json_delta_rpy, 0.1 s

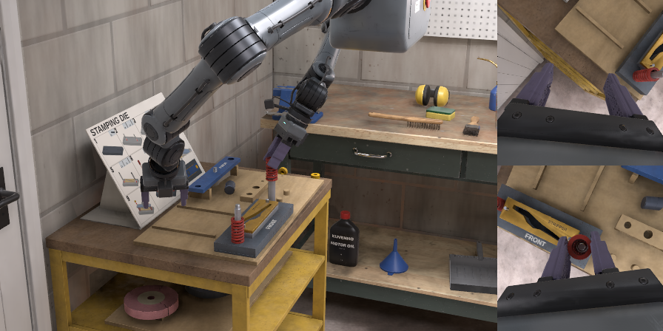R 291 -53 1006, 43 31 -85, 59 -80 0, 32. L 411 329 1020, 30 -49 -82, -85 -52 0, 76. Base. Camera -415 1792 1710, 36 -87 -34, -92 -38 -1

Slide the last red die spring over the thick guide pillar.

{"right": {"position": {"x": 0.0, "y": 0.1, "z": -14.7}, "grip": 0.00}}
